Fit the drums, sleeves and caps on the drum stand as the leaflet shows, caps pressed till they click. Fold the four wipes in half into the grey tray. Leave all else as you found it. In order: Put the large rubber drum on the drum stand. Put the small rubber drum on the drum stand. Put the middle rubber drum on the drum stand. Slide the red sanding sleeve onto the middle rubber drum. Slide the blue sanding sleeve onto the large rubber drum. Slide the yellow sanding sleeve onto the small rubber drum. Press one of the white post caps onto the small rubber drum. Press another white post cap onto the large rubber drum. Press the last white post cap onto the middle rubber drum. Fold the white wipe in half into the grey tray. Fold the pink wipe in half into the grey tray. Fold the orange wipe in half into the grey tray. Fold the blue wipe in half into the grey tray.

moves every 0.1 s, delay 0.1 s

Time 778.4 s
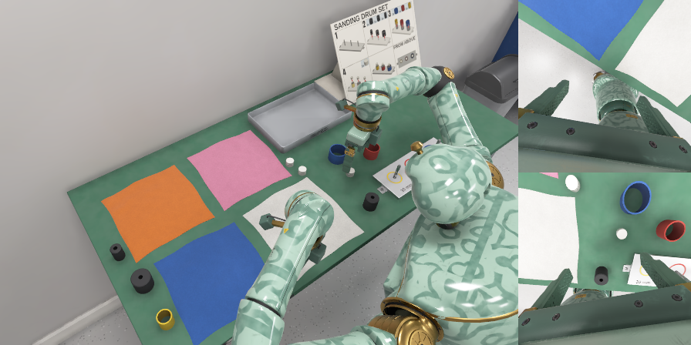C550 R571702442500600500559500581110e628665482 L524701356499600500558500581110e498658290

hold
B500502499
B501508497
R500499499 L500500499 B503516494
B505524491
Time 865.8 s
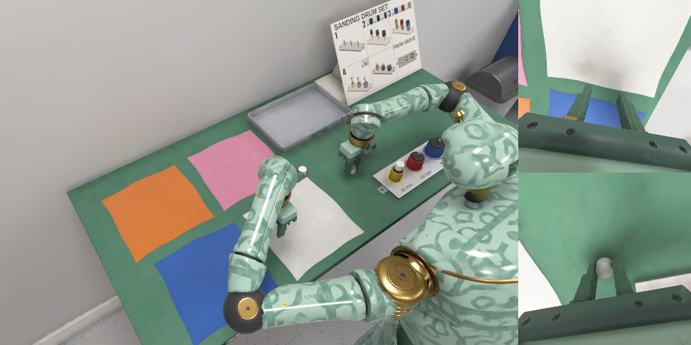C550 R575727456500600500582500558025e644674480 L512717392500600500558500419042e496685326

R516460507
R526466509500503499500
R536476511500506499500
R543487513500507500500
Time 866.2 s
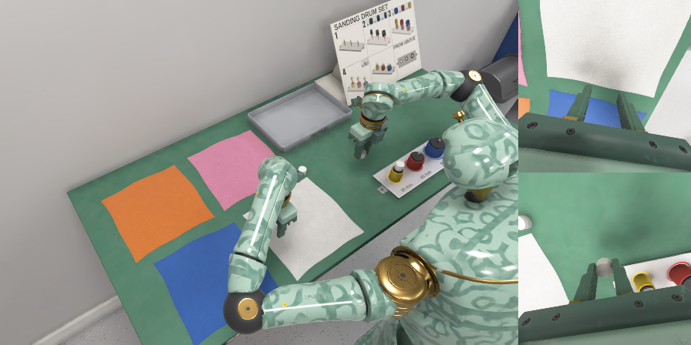C550 R584713459500600500583500555025e655665482 L512717392500600500558500419042e496685326

R546495513500507500500
R547499513500508499500
R547500513500508499500
R548500513500508499500
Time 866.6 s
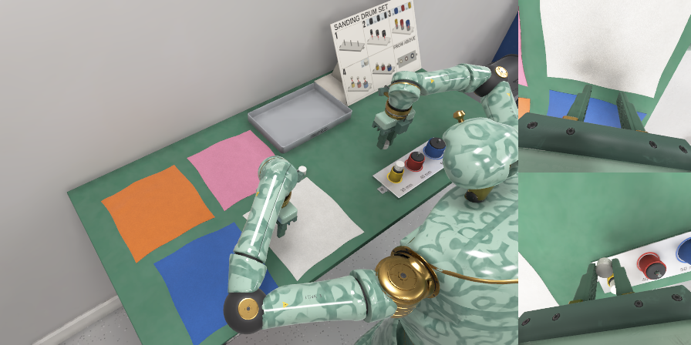C550 R603710465499600500589501546025e675666484 L512717392500600500558500419042e496685326

R548500513500508499500
R547500513500508499500
R547501513500508499500
R545501513500507499500
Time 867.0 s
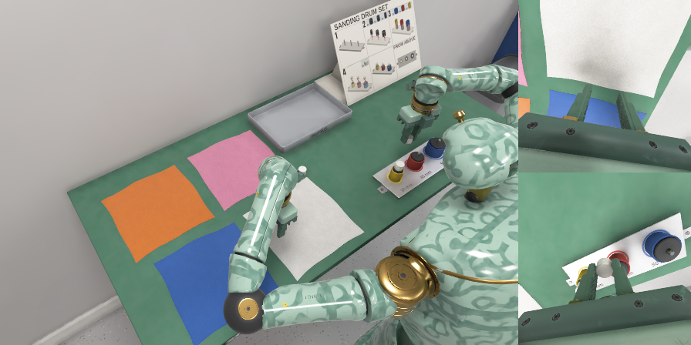C550 R622710471499600500594501535025e696669480 L512717392500600500558500419042e496685326

R542500511500507499500
R535502508500505499500
R527505506500503499500
R523508505
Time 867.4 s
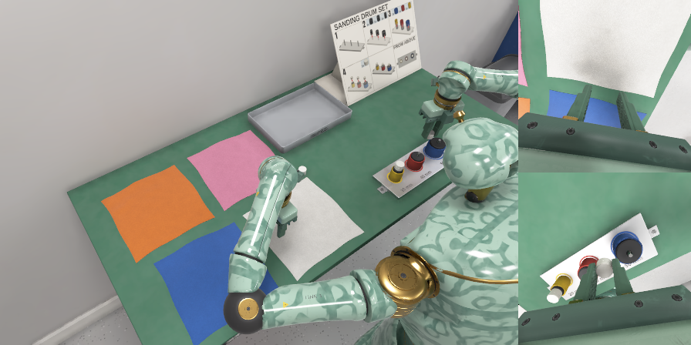C550 R638711475499600500596501527025e710673475 L512717392500600500558500419042e496685326

R520508504
R516507502501501500500
R512506501
hold
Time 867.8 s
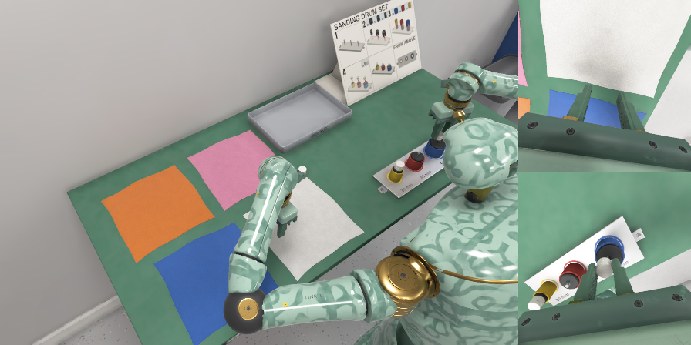C550 R646714476500600500597500526025e717676471 L512717392500600500558500419042e496685326

R503501500
hold
hold
R500502499
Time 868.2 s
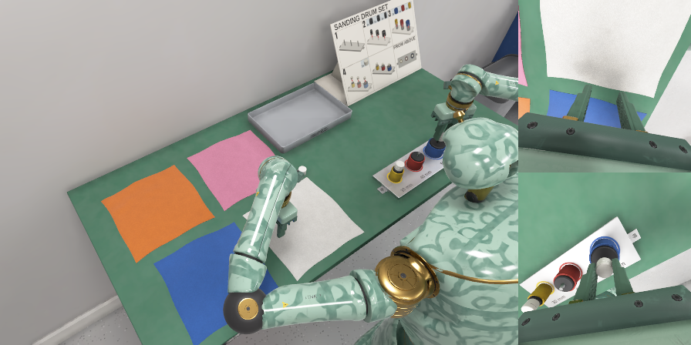C550 R647715477500600500597500526025e718677471 L512717392500600500558500419042e496685326

R500504499
R501505499
R501505500
R500505500
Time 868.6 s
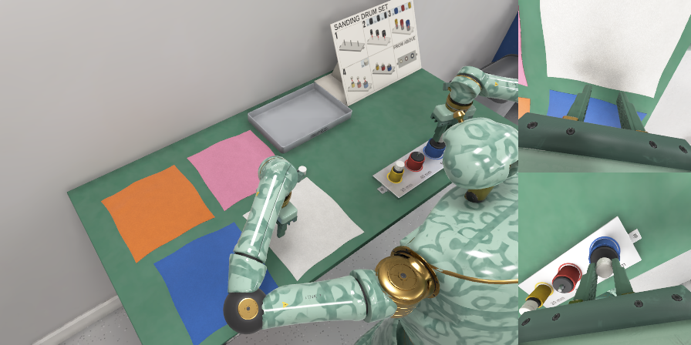C550 R647717477500600500597500526025e718678471 L512717392500600500558500419042e496685326

R500505500
R500505499
R501505499
R501505500
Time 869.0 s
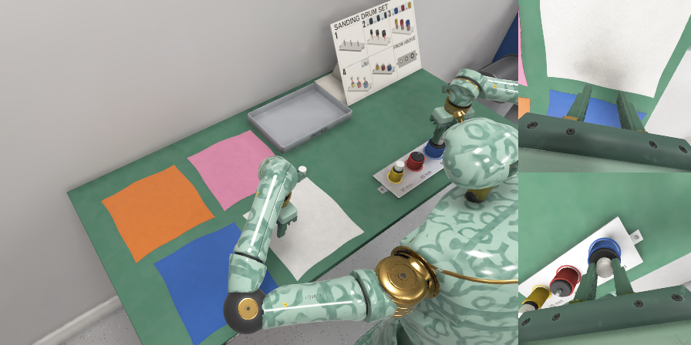C550 R647719477500600500597500526025e718678471 L512717392500600500558500419042e496685326

R501507500499500500500 L500500500
hold
hold
R501505500
R501503500
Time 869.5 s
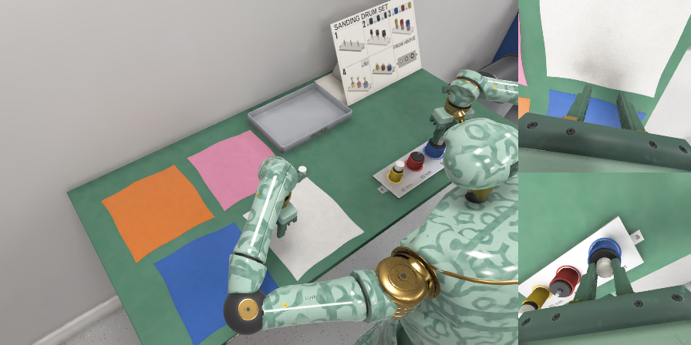C550 R647719477499600500597501526025e718678470 L512717392500600500558500419042e496685326

R501501500
R501500500
R501498500
R501497500
R501496500
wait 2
R500496500500500500517
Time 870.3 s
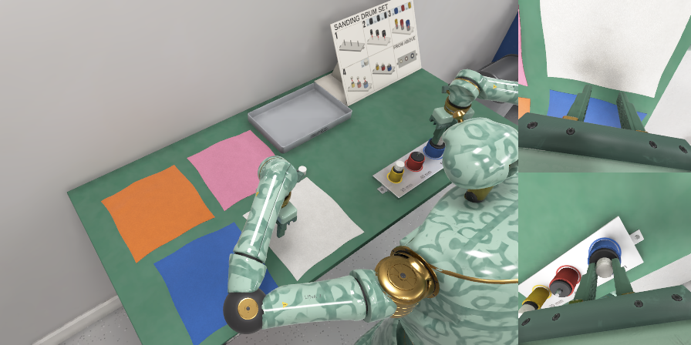C550 R647719477500600500597500526025e718679471 L512717392500600500558500419042e496685326

hold
hold
hold
hold
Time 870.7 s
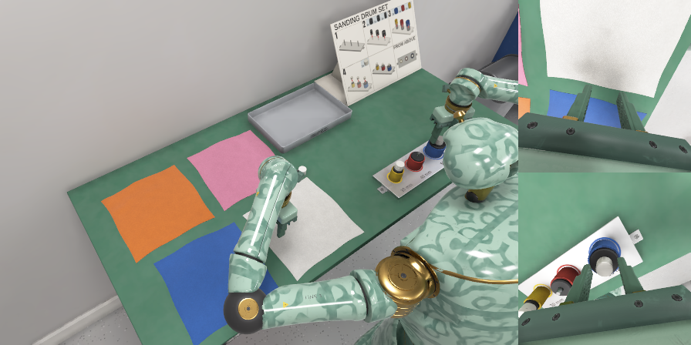C550 R647718477500600500597501526042e718678471 L512717392500600500558500419042e496685326

R501500499
hold
hold
hold
R500494500
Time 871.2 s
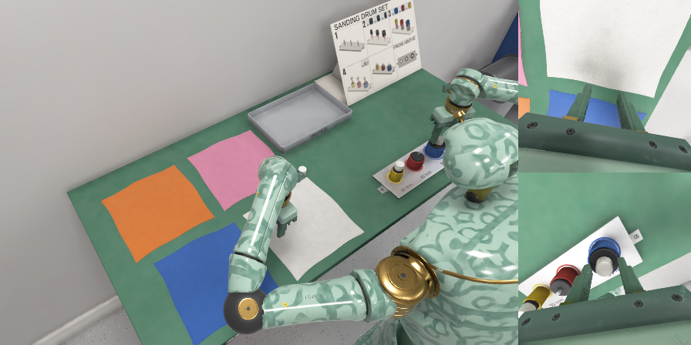C550 R647718477500600500597500526042e718678471 L512717392500600500558500419042e496685326

R500487499
R496478499
R490473498
R475480496500499500500
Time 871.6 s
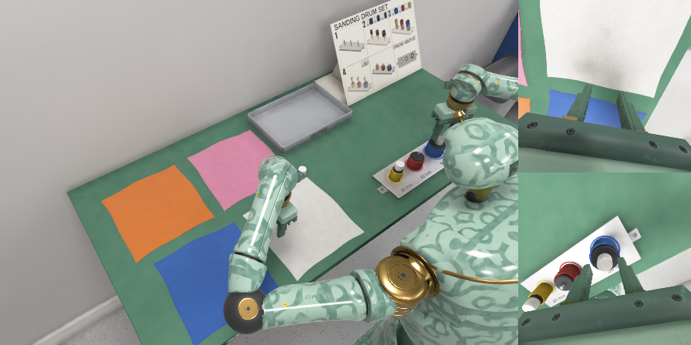C550 R646712476499600500597501526042e715675472 L512717392500600500558500419042e496685326

R460492494500498499500
R451499493500498500500
R449500492500498500500
R450501492500498501500
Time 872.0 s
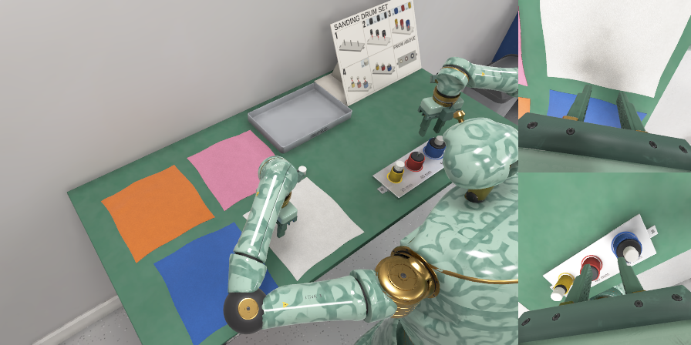C550 R629708474500600499596500528042e697669480 L512717392500600500558500419042e496685326

R449501492501498501500
R449502492501498501500
R449502492500498501500
R449502492500498501500
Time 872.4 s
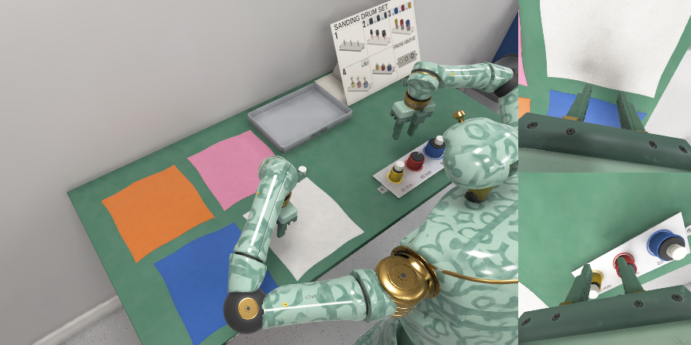C550 R608709471501600500595499531042e675666484 L512717392500600500558500419042e496685326

R449503491500498501500
R450505490
R450506490
R450506490
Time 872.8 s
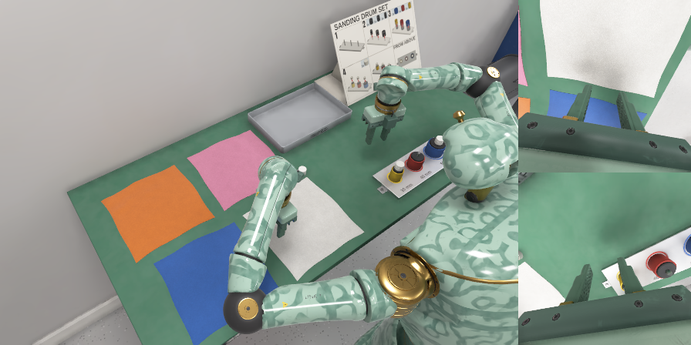C550 R587710467501600500594499533042e654666481 L512717392500600500558500419042e496685326

R450507490500499501500
R450507489
R450508489
R450508489
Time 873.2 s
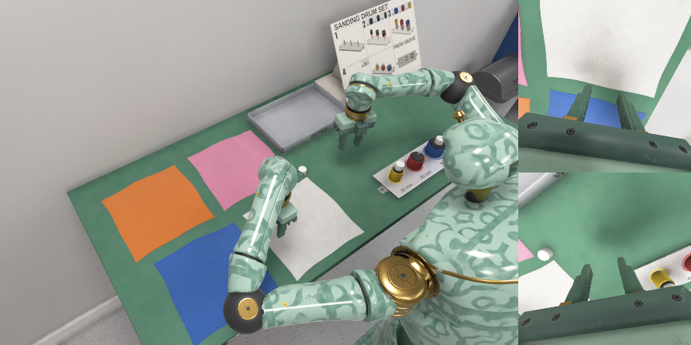C550 R566713463501600499594499534042e634666474 L512717392500600500558500419042e496685326

R452508489501499501500
R458508491
R465510493
R472513495
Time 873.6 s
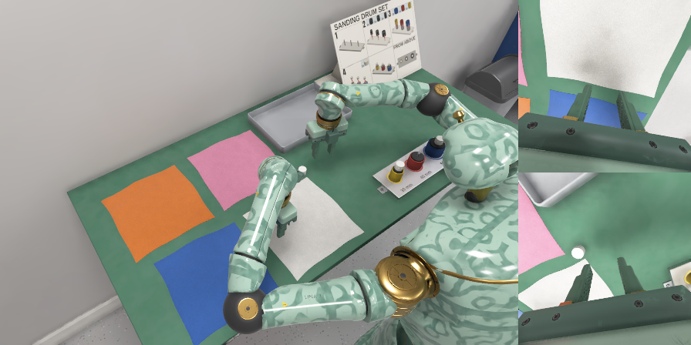C550 R547717458501600500594499535042e617669461 L512717392500600500558500419042e496685326

R476514496
R481512498
R487509499
R494505500
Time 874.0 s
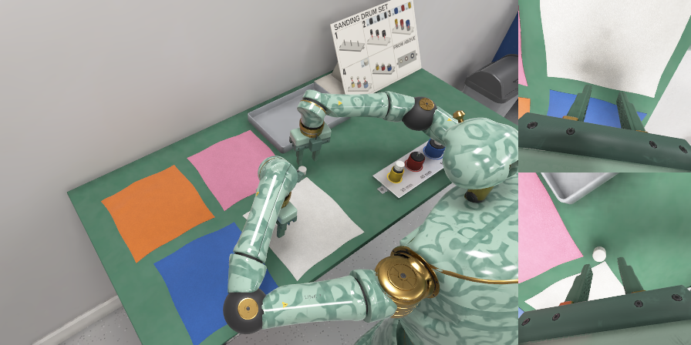C550 R538722457501600500594499535042e610672454 L512717392500600500558500419042e496685326

hold
hold
R500499500
hold
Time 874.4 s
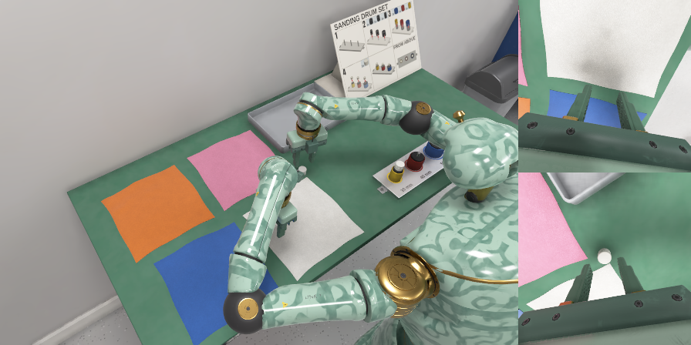C550 R536723457500600500594500535042e609673453 L512717392500600500558500419042e496685326

hold
R501505500
R501511500
R500517500
R500520500e499516504
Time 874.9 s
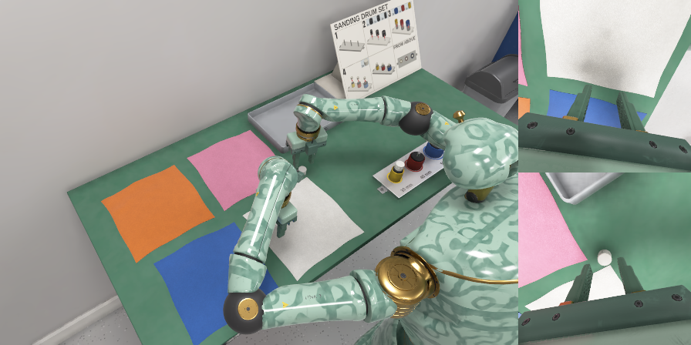C550 R537726457500600500594500535042e609675454 L512717392500600500558500419042e496685326

R500519500
R501514500
R501507499
hold
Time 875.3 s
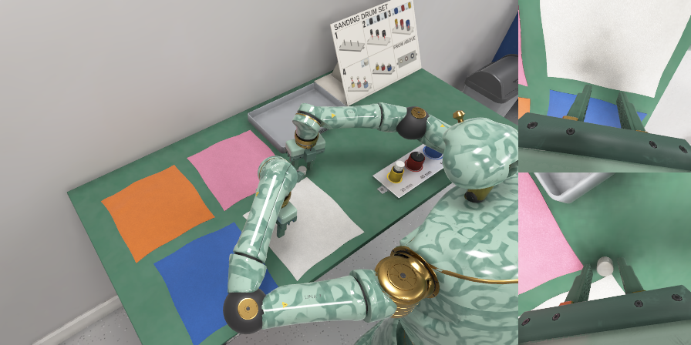C550 R537734457500600500594500535042e609680455 L512717392500600500558500419042e496685326

hold
hold
R500499500500500500460
R500499500500500500460
R500499500500500500469
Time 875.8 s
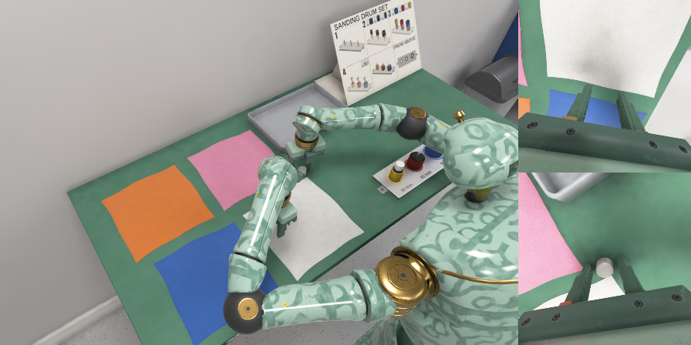C550 R536734457500600500594500535025e609680455 L512717392500600500558500419042e496685326

hold
hold
hold
R503495500
R506489500
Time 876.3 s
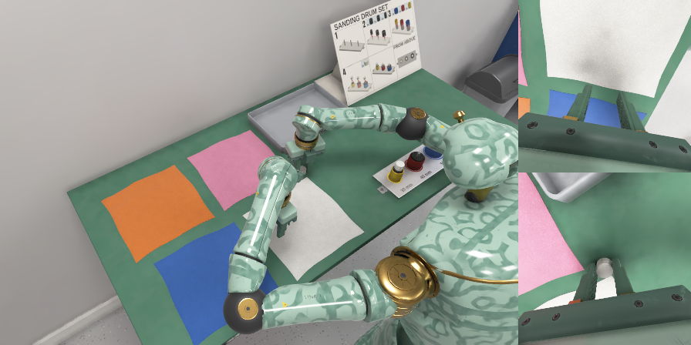C550 R537733457500600500594500535025e609680455 L512717392500600500558500419042e496685326

R510480501
R514472502
R519464502
R524461502
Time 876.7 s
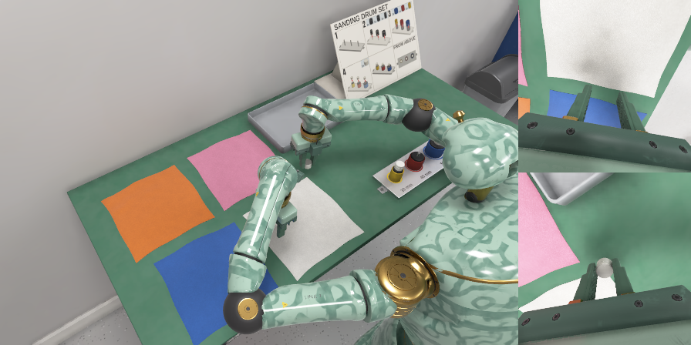C550 R542722458500600500594500535025e614672460 L512717392500600500558500419042e496685326

R532465503
R539472503
R545482503
R549491503
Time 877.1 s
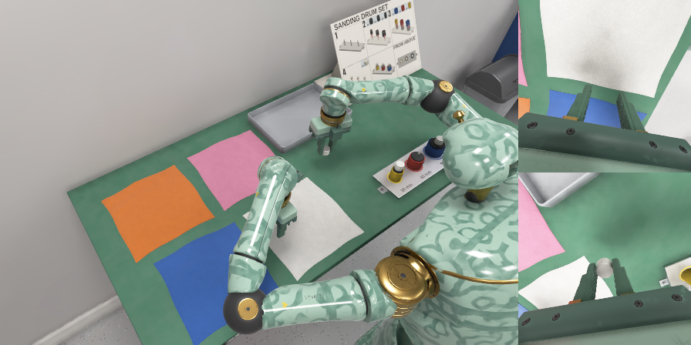C550 R557711459499600501594501535025e629665470 L512717392500600500558500419042e496685326

R550497503e544503526
R550499502
R550499502
R550499503
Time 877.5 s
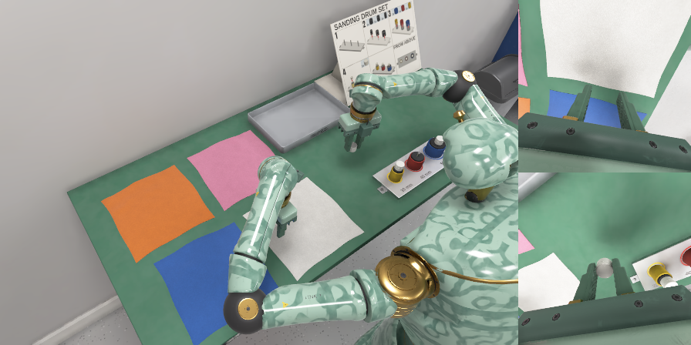C550 R578710460499600500594501535025e647666479 L512717392500600500558500419042e496685326

R550499503
R550500502
R550500502
R550499503
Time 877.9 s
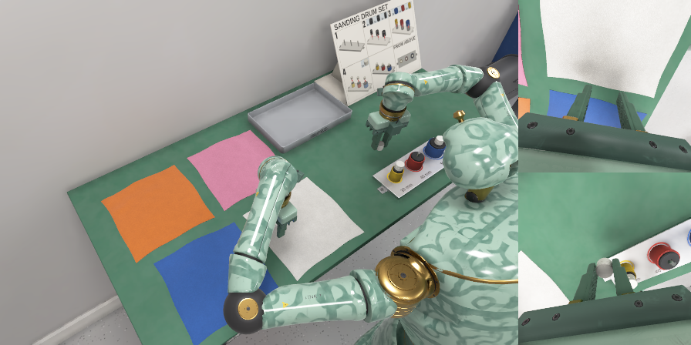C550 R598710462499600500594501535025e667667484 L512717392500600500558500419042e496685326

R548499503
R545500502
R538503501
R530505500
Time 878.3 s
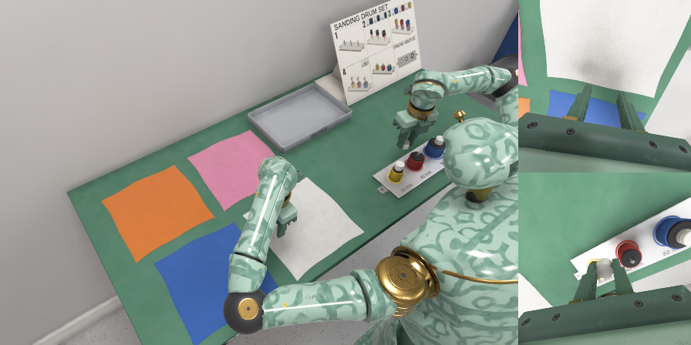C550 R617710463499600500594501535025e685668483 L512717392500600500558500419042e496685326

R524508499
R520510498
R516510498
R511508498
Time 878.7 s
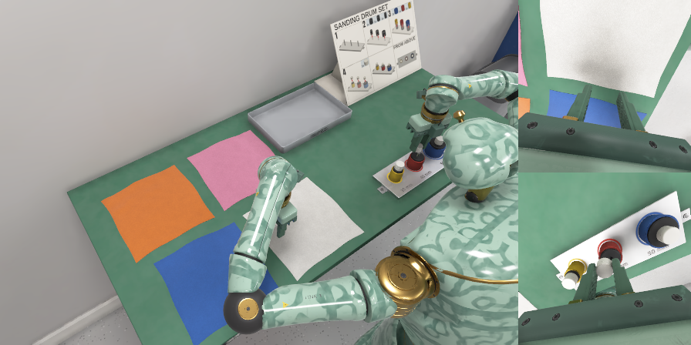C550 R625714462500600500594500535025e694671482 L512717392500600500558500419042e496685326

R506504499
hold
hold
hold
R500502499
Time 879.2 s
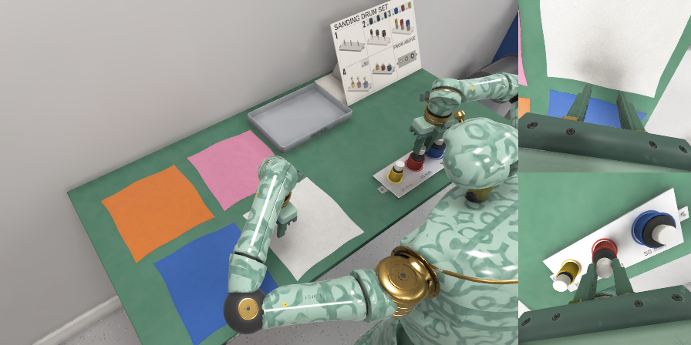C550 R627715462500600500594500535025e695672481 L512717392500600500558500419042e496685326

R500504500
R500505500
R500505500
R500505499
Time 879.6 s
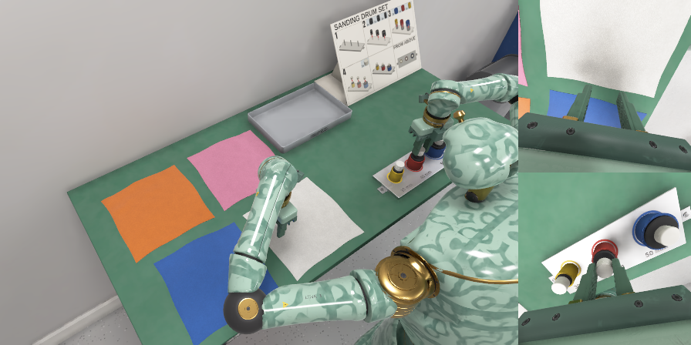C550 R627717462500600500594500535025e695673482 L512717392500600500558500419042e496685326

R500505499
R501505499
R501505500
R500505500
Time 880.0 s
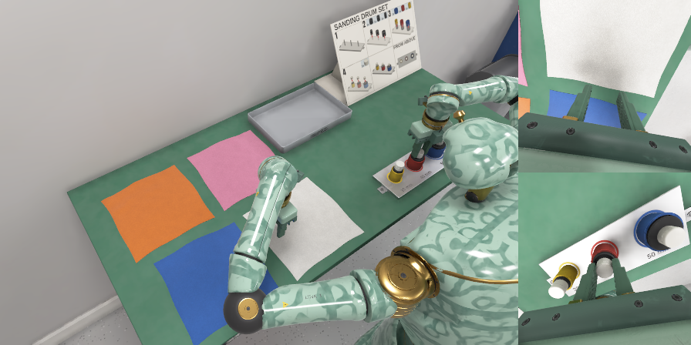C550 R627719462500600500594500535025e696674482 L512717392500600500558500419042e496685326

R500507500
R500506499500500500500
hold
hold
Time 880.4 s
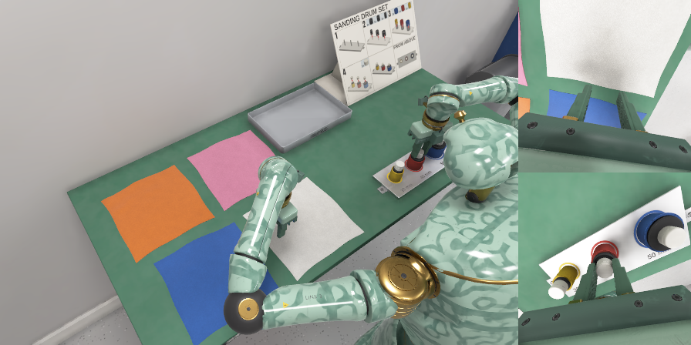C550 R627719462500600500594500535025e696674482 L512717392500600500558500419042e496685326

R500505499
R500503499
R500502499
R500500499
R500498499
R500497499
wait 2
R500497499500500500516
hold
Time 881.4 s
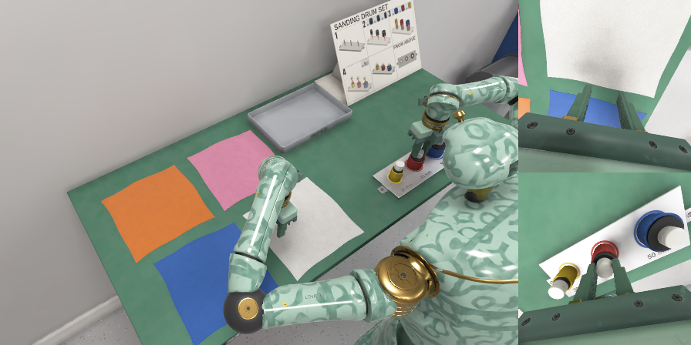C550 R627719462500600500594500535025e696674482 L512717393500600500558500419042e496685326

hold
hold
hold
hold
R501494500 L500500500
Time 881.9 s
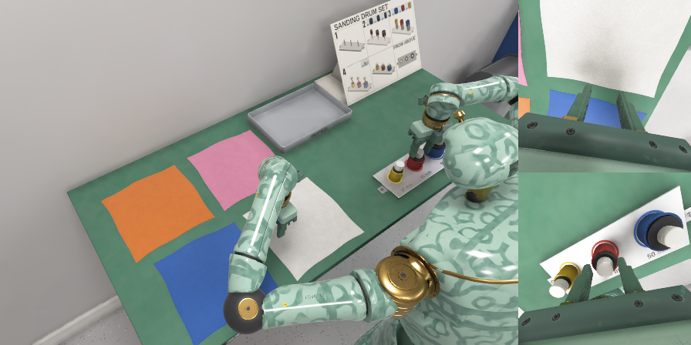C550 R627718462500600500594500535041e696674482 L512717392500600500558500419042e496685326

R500487499 L501501500
R498479498 L501502500
R494474496500502500500 L501502500
R486481493500508500500 L501502500
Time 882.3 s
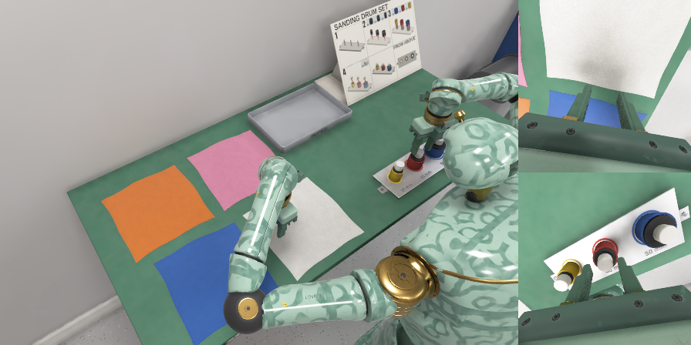C550 R626712462500600500594500534041e694670481 L512718393500600500558500419042e496685326

R478491489500514500500 L501503500
R472498487500518500500 L500503500
R470500485500519500500 L500502500
R469501484500519500500 L501501500
